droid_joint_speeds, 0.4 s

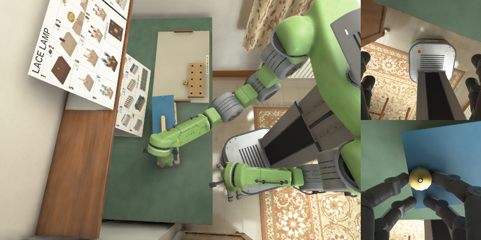R joints -16 13 65 30 129 135 -107, 597 -58 152, 0 0 -100, -31 -95 0, 26, tips 19 -21 147, 18 21 146, -18 11 147, -18 -14 147. L joints -16 -55 93 81 105 165 -149, 374 121 178, 1 0 -100, 0 -100 0, 126, tips 18 74 147, 18 -74 147, -18 -74 147, -18 74 147. Torso joints 754. Base. Camera 514 168 1213, -2 -34 -94, -96 27 -8

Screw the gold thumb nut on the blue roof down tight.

[0.00, 0.00, 0.00, 0.00, 0.00, 0.00, 0.00, 0.85, 0.001, 0.013, -0.003, 0.000, -0.014, -0.002, 0.000, -0.014, -0.006, 0.000, 0.014, -0.005, 0.00, 0.00, 0.01, -0.01, 0.00, 0.00, 0.00, 0.00, 0.000, 0.000, 0.000, 0.000, 0.000, 0.000, 0.000, 0.000, 0.000, 0.000, 0.000, 0.000, 0.000, 0.000, 0.000, 0.000]
